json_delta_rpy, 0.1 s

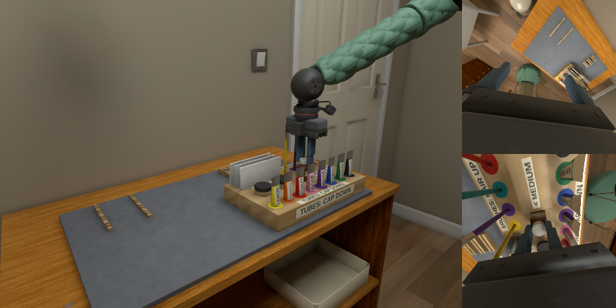R 511 -513 120, -1 -1 -100, -90 43 0, 27. L 840 -36 625, 0 0 -100, 0 -100 0, 110. Camera 327 302 403, 44 -84 -31, -89 -45 -3

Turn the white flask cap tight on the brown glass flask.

{"right": {"grip": 0.00}}
